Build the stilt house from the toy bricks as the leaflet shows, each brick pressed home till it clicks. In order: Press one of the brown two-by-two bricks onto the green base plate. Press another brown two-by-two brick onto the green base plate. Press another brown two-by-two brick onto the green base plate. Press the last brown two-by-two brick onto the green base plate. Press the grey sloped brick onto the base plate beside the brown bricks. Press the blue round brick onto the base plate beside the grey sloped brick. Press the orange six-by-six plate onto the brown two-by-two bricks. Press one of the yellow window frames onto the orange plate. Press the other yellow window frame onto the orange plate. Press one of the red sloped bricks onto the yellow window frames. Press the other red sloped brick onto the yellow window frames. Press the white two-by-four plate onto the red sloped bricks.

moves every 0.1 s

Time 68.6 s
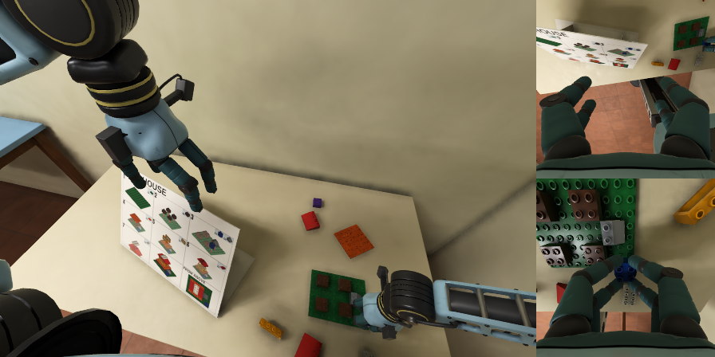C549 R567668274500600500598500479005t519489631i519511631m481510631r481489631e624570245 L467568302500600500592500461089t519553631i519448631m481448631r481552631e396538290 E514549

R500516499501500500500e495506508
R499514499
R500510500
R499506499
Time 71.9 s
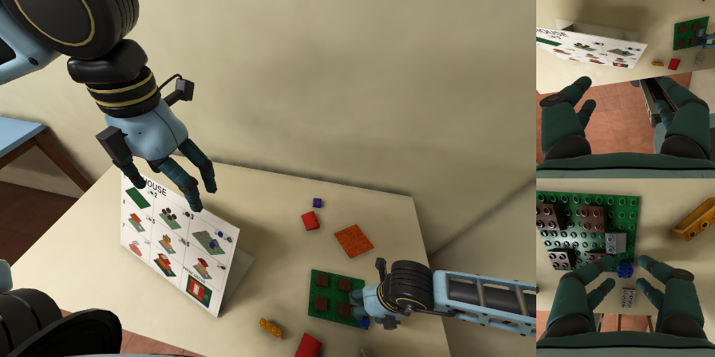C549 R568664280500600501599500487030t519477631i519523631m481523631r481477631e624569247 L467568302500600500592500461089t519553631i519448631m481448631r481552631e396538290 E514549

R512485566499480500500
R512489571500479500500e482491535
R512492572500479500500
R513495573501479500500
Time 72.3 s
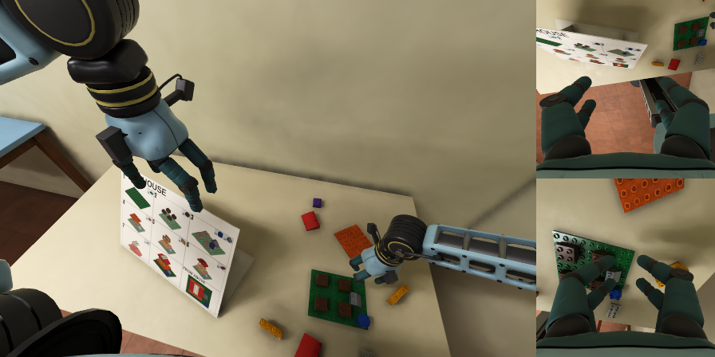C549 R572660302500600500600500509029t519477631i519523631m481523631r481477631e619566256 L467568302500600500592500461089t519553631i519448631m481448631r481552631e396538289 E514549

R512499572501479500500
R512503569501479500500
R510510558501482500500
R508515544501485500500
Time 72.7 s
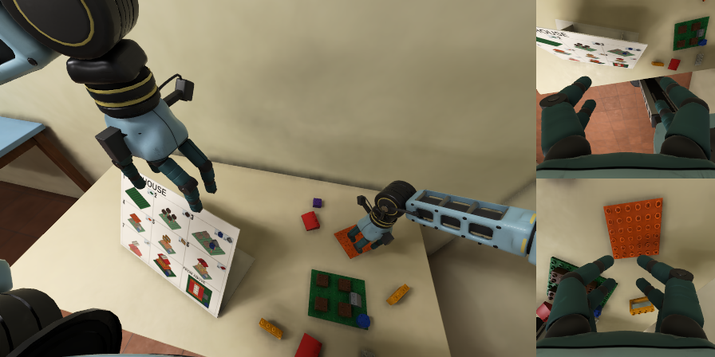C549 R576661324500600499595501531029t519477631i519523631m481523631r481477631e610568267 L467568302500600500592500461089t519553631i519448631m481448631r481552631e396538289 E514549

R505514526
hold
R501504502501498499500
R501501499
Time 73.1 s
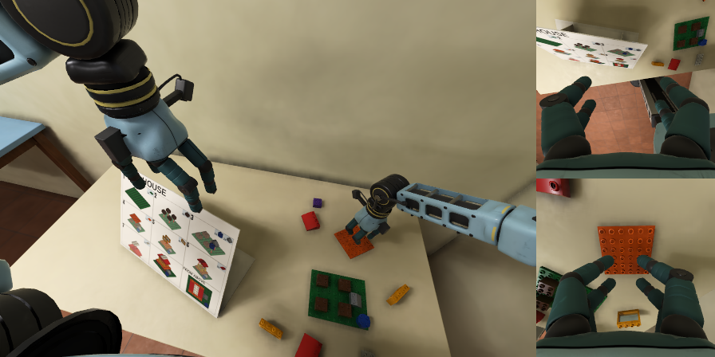C549 R577664331500600500592501539029t519477631i519523631m481523631r481477631e605571270 L467568302500600500592500461089t519553631i519448631m481448631r481552631e396538289 E514549

hold
hold
Rt500488500i500512500m500512500r500488500
Rt500479500i500521500m500521500r500479500
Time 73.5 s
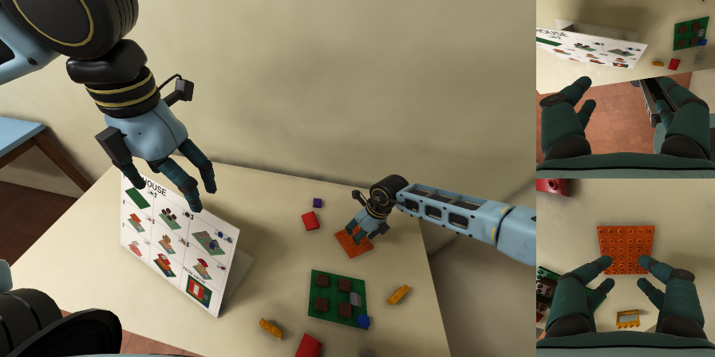C549 R577665331500600500592500539039t519472631i519527631m481528631r481473631e605571271 L467568302500600500592500461089t519553631i519448631m481448631r481552631e396538289 E514549

Ri500520500r500480500
hold
hold
hold
R500500499t500499500
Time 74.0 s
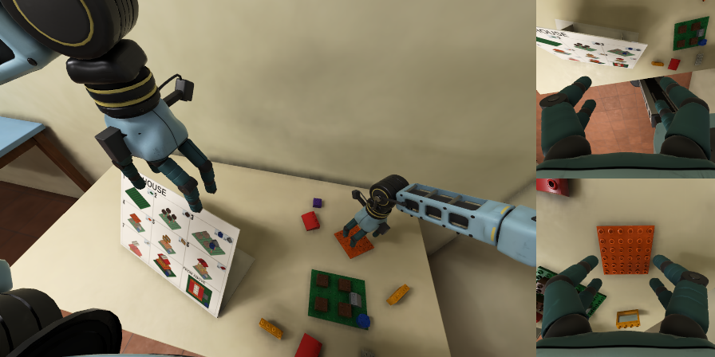C549 R577665331500600500592500539071t519456631i519544631m481544631r481456631e605571271 L467568302500600500592500461089t519553631i519448631m481448631r481552631e396538289 E514549

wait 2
R500500499
R500504499
R500512499
R500521499
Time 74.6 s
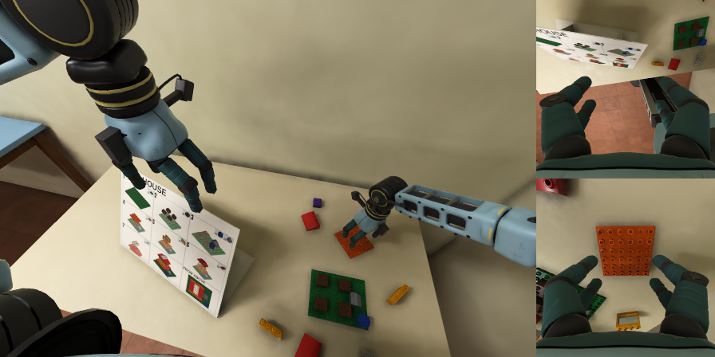C549 R577667331500600500592500539072t519456631i519544631m481544631r481456631e604572271 L467568302500600500592500461089t519553631i519448631m481448631r481552631e396538289 E514549

R500527498
R500527498
R500522498
R500514499
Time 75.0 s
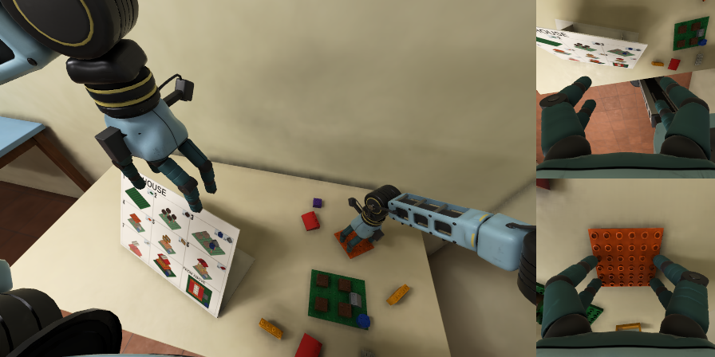C549 R577675331500600500592500539072t519456631i519544631m481544631r481456631e601577272 L467568302500600500592500461089t519553631i519448631m481448631r481552631e396538289 E514549

hold
R500503499
hold
hold
Rt500505500i500495500m500495500r500505500
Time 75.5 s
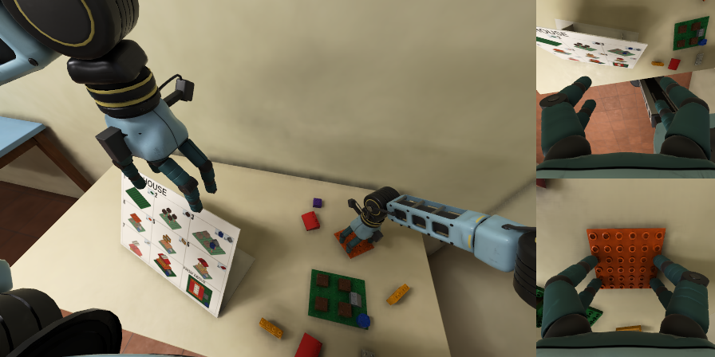C549 R577676331500600500592500539070t518457631i519543631m481543631r481457631e601578272 L467568302500600500592500461089t519553631i519448631m481448631r481552631e396538290 E514549

hold
Rm500495500
Rt500505500i500495500m500495500r500505500
Rt500505500i500495500m500499500r500505500
Rt500505500r500505500
Rt500505500i500492500m500492500r500508500
Rt500517498i500474497m500474497r500524497
Rt500527494i500459489m500458489r500540489
Rt500531493i500454486m500453486r500545486
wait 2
R500492499500501500500
R499482497500503500500
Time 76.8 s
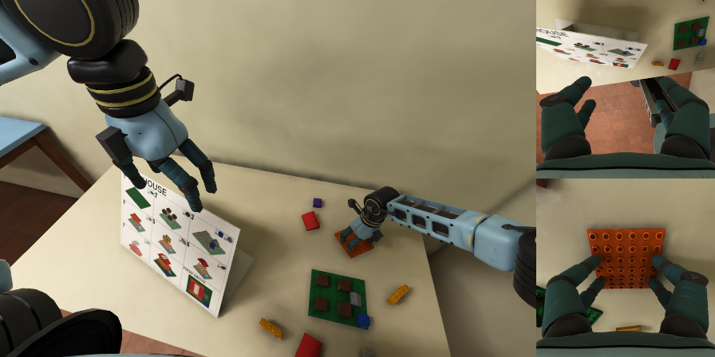C549 R577676331500600500592500539065t519460631i519542631m481542631r481460631e601578272 L467568302500600500592500461089t519553631i519448631m481448631r481552631e396538290 E514549

R496467492500507500500
R490459483500511500500
R481459469500515500500e524472487
R473465457500518500500e523475485
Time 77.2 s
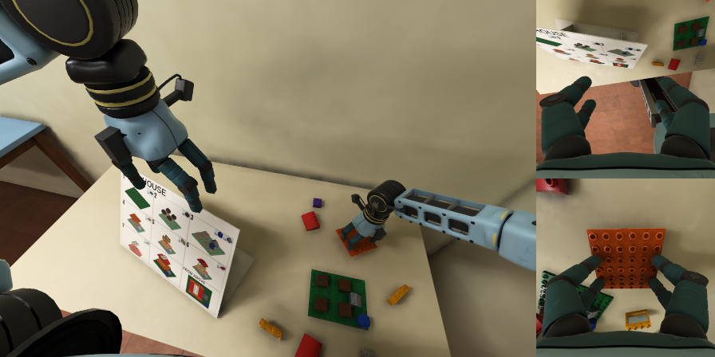C549 R574665327500600500596499530065t519460631i519542631m481542631r481460631e607571269 L467568302500600500592500461089t519553631i519448631m481448631r481552631e396538289 E514549

R467475448500519501500e519480486
R464485443499520501500
R463493440499520501500
R462499439499520500500
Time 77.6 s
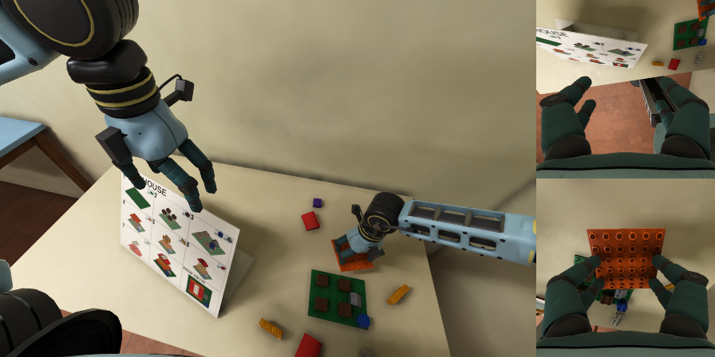C549 R564659310500600501600500509065t519460631i519542631m481542631r481460631e613566265 L467568302500600500592500461089t519553631i519448631m481448631r481552631e396538289 E514549

R462504440499520500500
R464510443499519500500
R470517453499517501500
R478520466500514501500
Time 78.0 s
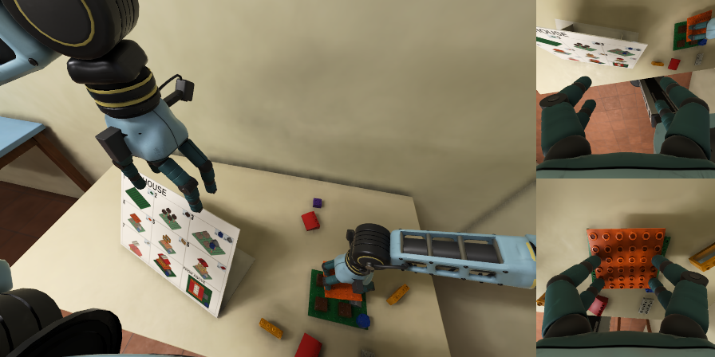C549 R552661293501600500599499488065t519460631i519542631m481542631r481460631e613569264 L467568302500600500592500461089t519553631i519448631m481448631r481552631e396538289 E514549

R487517480500509501500
R494510489
hold
hold
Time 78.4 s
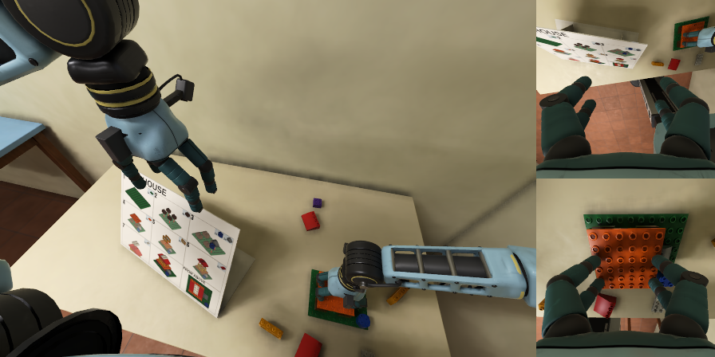C549 R549666288500600500598500480065t519460631i519542631m481542631r481460631e612573264 L467568302500600500592500461089t519553631i519448631m481448631r481552631e396538289 E514549

hold
hold
R500503500
R500506501500501500500
R499507500
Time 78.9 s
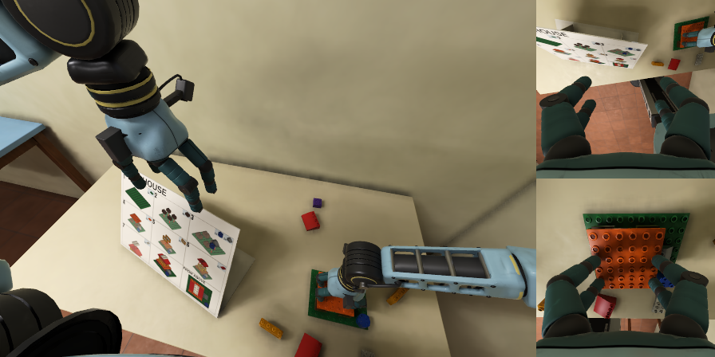C549 R549666288500600500598500480065t519460631i519542631m481542631r481460631e611574264 L467568302500600500592500461089t519553631i519448631m481448631r481552631e396538289 E514549

R500505500
R500504499
R500503499
R500503499
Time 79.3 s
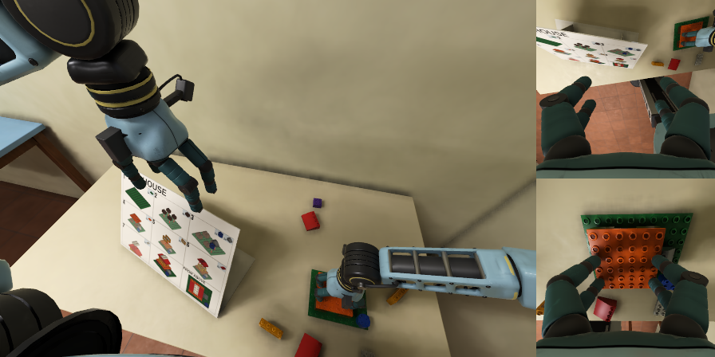C549 R549668288500600500598500479065t519460631i519542631m481542631r481460631e611575264 L467568302500600500592500461089t519553631i519448631m481448631r481552631e396538289 E514549

R500503499
hold
R500502499
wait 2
R500504499
R500507499499500500500
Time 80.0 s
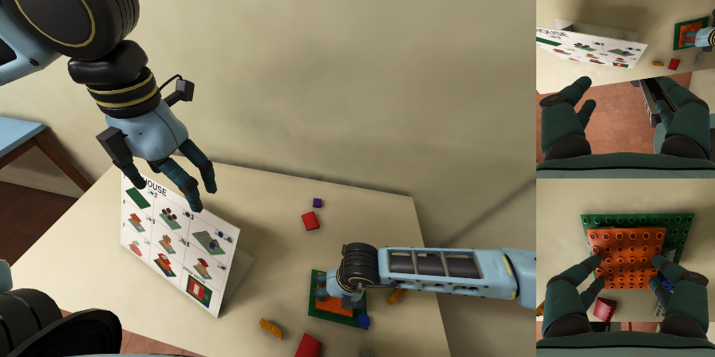C549 R549669288500600500598500479065t519460631i519542631m481542631r481460631e611575265 L467568302500600500592500461089t519553631i519448631m481448631r481552631e396538290 E514549

R500510499
R501512499
R501513499499500501500
hold
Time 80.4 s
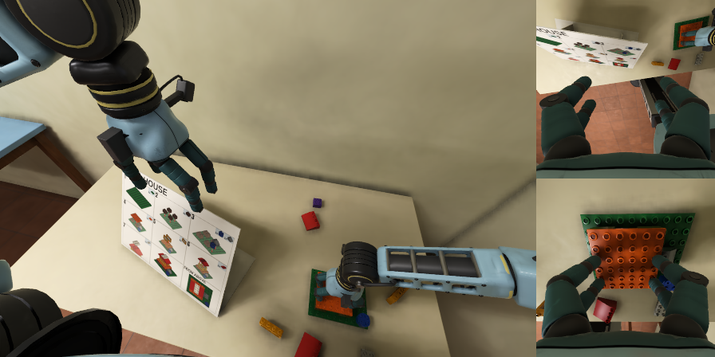C549 R549669289500600499598500479065t519461631i519542631m481542631r481461631e611575266 L467568302500600500592500461089t519553631i519448631m481448631r481552631e397538290 E514549

R501513499499500503500
R501513499500500505500
R501513499500500506500
R501513499500500505500
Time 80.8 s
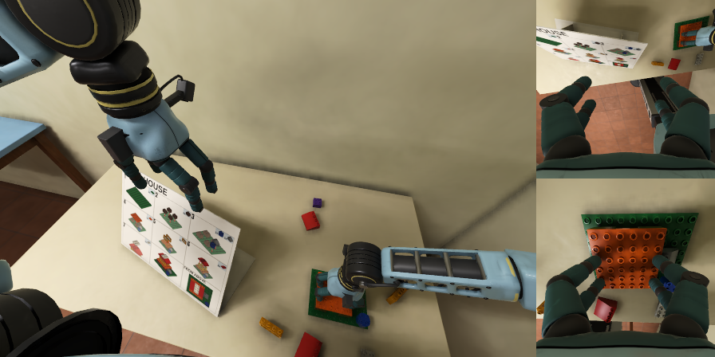C549 R549669289497600500598503479065t519461631i519543631m481543631r481461631e612575264 L467568303500600500592500461089t519553631i519448631m481448631r481552631e397538291 E514549

R501512499499500504500
R501512499499500503500
R501512499498500500500e495504504
R500512499498500497500e490504509
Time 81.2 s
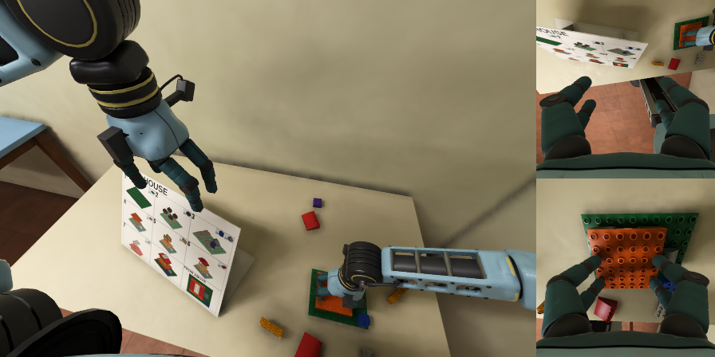C549 R549669289497600499598503479065t519461631i519543631m481543631r481461631e612575264 L468568303500600500592500461089t519553631i519448631m481448631r481552631e397538291 E514549

R500512499497500494500
R500511499497500492500
hold
hold
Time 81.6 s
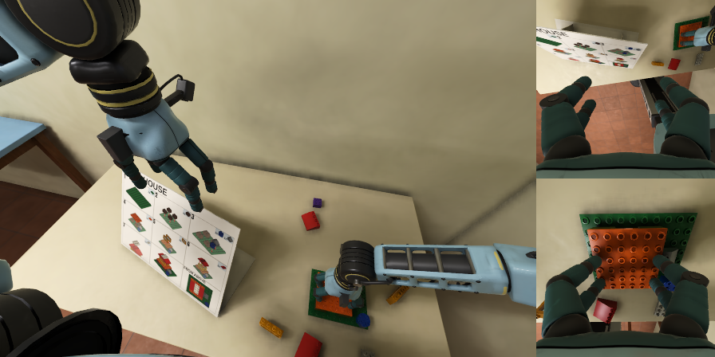C549 R549670289501600498598499479065t519462630i519543631m481543631r481462631e609575267 L467568302500600500592500461089t519553631i519448631m481448631r481552631e397538290 E514549

R502510499499500498500
R502510498500500501500
R502510498501500504500
R503510498502500506500
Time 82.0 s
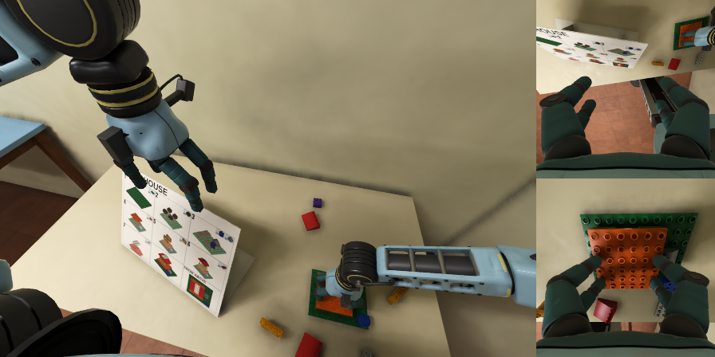C549 R549670289500600499598500479065t519462630i519543631m481543631r481462631e610575266 L468568302500600500592500461089t519553631i519448631m481448631r481552631e397538290 E514549

R502510498502500506500
R502510499501500505500
R501510499501500502500
R501509499500500499500
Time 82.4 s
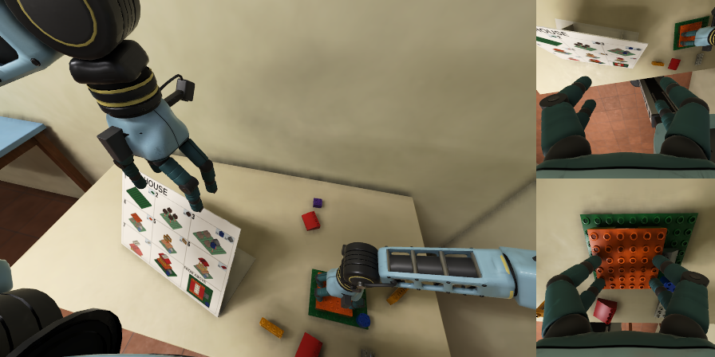C549 R549670289499600500598501479065t519461631i519543631m481543631r481461631e611575265 L468568302500600500592500461089t519553631i519448631m481448631r481552631e397538290 E514549

R501506499
R501503499
hold
R501502499
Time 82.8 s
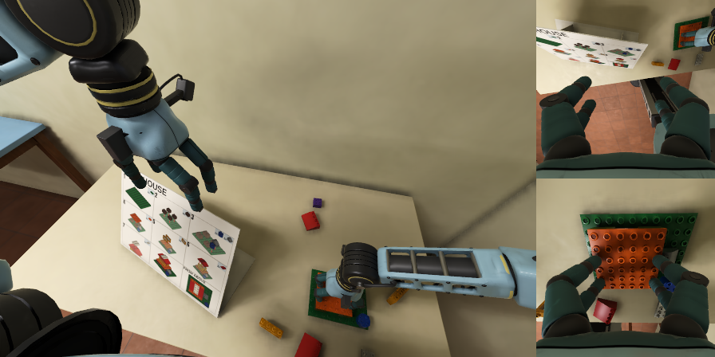C549 R549670288499600500598501479065t519461631i519543631m481543631r481461631e610575265 L467568302500600500592500461089t519553631i519448631m481448631r481552631e397538290 E514549

R501502499501500499500
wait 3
R501501499t500527494i500457488m500456488r500540488
R501500499t500514499i500474497m500474497r500523497
Rt500499500i500495500m500495500r500501500
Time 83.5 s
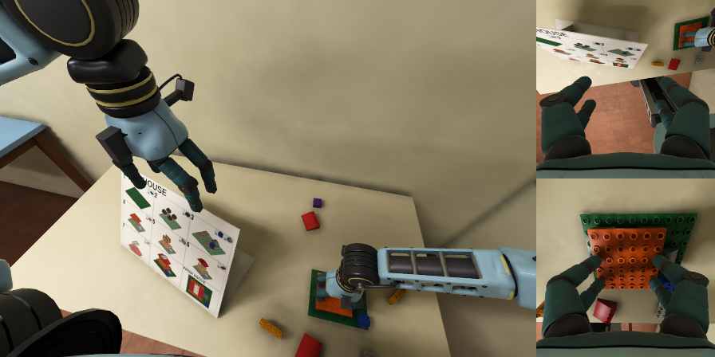C549 R549670288500600500598500479066t519461631i519543631m481543631r481461631e610575265 L467568302500600500592500461089t519553631i519448631m481448631r481552631e396538289 E514549

R501499499t500493500i500503500m500503500r500493500
R501493499t500492500i500504500m500504500r500492500
R500487499t500492500i500505500m500505500r500491500
R500477499t500497500r500495500
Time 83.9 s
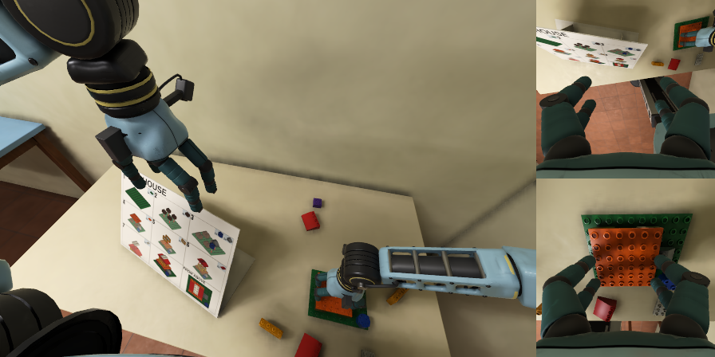C549 R549667288500600500598500479077t519453631i519546631m481546631r481453631e611574264 L467568302500600500592500461089t519553631i519448631m481448631r481552631e396538289 E514549

R500473499t500500501i500501500m500501500r500499500
R500484499t500501500r500501500
R500499499t500501500
R500507499
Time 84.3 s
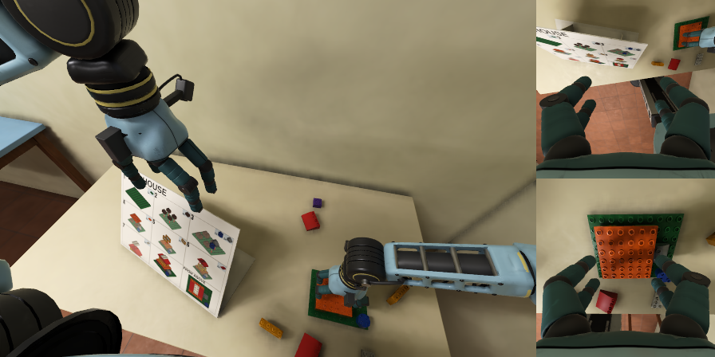C549 R549663288500600500598500479076t519454631i519546631m481546631r481453631e612571264 L467568302500600500592500461089t519553631i519448631m481448631r481552631e396538290 E514549

hold
hold
hold
hold
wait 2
